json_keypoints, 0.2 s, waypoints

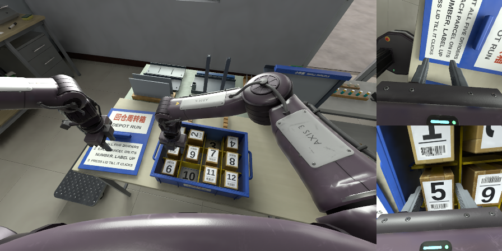R 458 66 861, 0 0 -100, -21 -98 0, 63. L 433 325 962, 0 0 -100, 100 0 0, 40. Base. Head 0 54. Camera 130 3 1513, 58 0 -81, 0 -100 0
{"right": {"points": [457.9, 65.9, 980.8, 466.9, 106.0, 860.7, 449.5, 25.1, 860.9]}, "left": {"points": [433.1, 324.9, 1082.4, 462.8, 324.6, 962.3, 403.1, 324.8, 962.4]}, "base": [0.0, 0.0, 0.000], "head": [-0.001, 0.943]}

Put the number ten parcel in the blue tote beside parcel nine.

{"right": {"points": [458.9, 66.2, 981.3, 466.6, 105.6, 861.0, 449.8, 25.5, 861.6]}, "left": {"points": [433.1, 324.4, 1082.5, 462.8, 324.2, 962.5, 403.1, 324.4, 962.5]}}
